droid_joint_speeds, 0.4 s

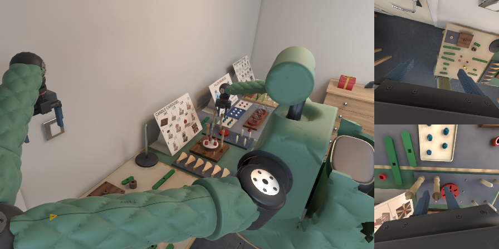R joints 62 84 -82 76 -88 69 -114, 622 -880 133, 0 0 -100, -96 -27 0, 36. L joints 109 59 -90 103 103 -103 45, 741 363 575, 0 0 -100, 0 -100 0, 110. Torso joints 771. Base. Camera -8 764 1051, 42 -75 -50, -85 -52 6

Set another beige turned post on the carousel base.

[0.00, 0.00, 0.00, 0.00, 0.00, 0.00, 0.00, 1.00, 0.00, 0.00, 0.00, 0.00, 0.00, 0.00, 0.00, 0.00, 0.000, 0.000, 0.000, 0.000]
